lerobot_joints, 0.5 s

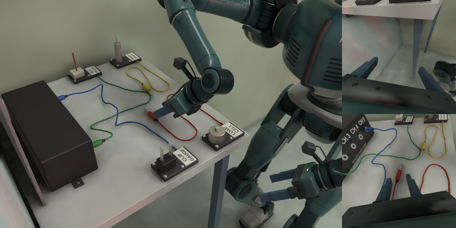R joints 112 25 -121 110 -103 105 147, 462 -230 906, 27 -69 -67, -93 -37 0, 38. L joints 3 52 -39 136 -143 42 -21, 349 84 776, 48 -66 -57, -87 -32 -36, 110. Torso joints 295. Base. Camera 881 334 1452, -49 -61 -63, -78 63 -1
{"right_j1.pos": 112.4, "right_j2.pos": 25.4, "right_j3.pos": -120.9, "right_j4.pos": 109.8, "right_j5.pos": -103.1, "right_j6.pos": 104.6, "right_j7.pos": 147.0, "right_grip.pos": 35, "left_j1.pos": 3.3, "left_j2.pos": 52.5, "left_j3.pos": -39.0, "left_j4.pos": 136.1, "left_j5.pos": -143.2, "left_j6.pos": 42.3, "left_j7.pos": -20.9, "left_grip.pos": 100, "t1.pos": 295.2, "forward.pos": 0.0, "left.pos": 0.0, "turn_left.pos": 0.0}

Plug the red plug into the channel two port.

{"right_j1.pos": 111.0, "right_j2.pos": 27.4, "right_j3.pos": -123.2, "right_j4.pos": 108.7, "right_j5.pos": -106.7, "right_j6.pos": 102.4, "right_j7.pos": 145.9, "right_grip.pos": 35, "left_j1.pos": 3.3, "left_j2.pos": 52.5, "left_j3.pos": -39.0, "left_j4.pos": 136.1, "left_j5.pos": -143.2, "left_j6.pos": 42.2, "left_j7.pos": -20.9, "left_grip.pos": 100, "t1.pos": 295.2, "forward.pos": 0.0, "left.pos": 0.0, "turn_left.pos": 0.0}
